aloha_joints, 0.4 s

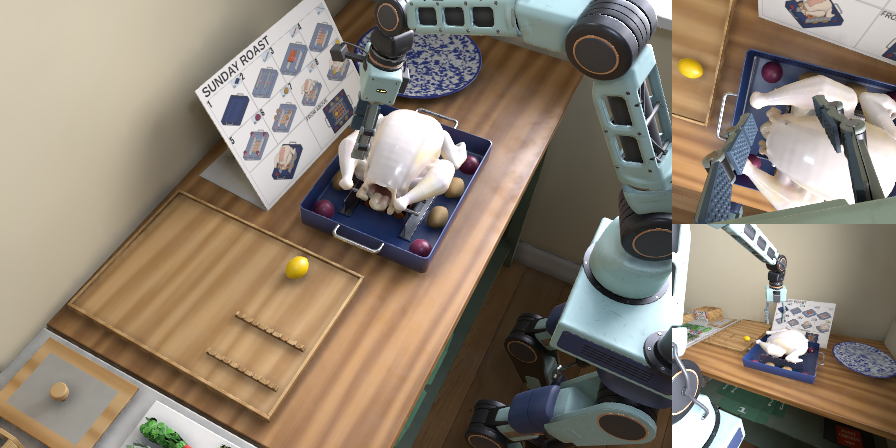R joints -18 22 -27 94 22 57 -47, 571 5 205, 19 12 -97, 50 -87 -1, 71. Torso joints 352. Base. Camera 126 884 1148, 31 -55 -78, -87 -49 0
[-0.305, 0.385, -0.470, 1.647, 0.377, 0.999, -0.825, 0.52, 0.352, 0.000, 0.000, 0.000]

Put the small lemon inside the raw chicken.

[-0.264, 0.467, -0.401, 1.503, 0.331, 1.138, -1.043, 0.45, 0.352, 0.000, 0.000, 0.000]
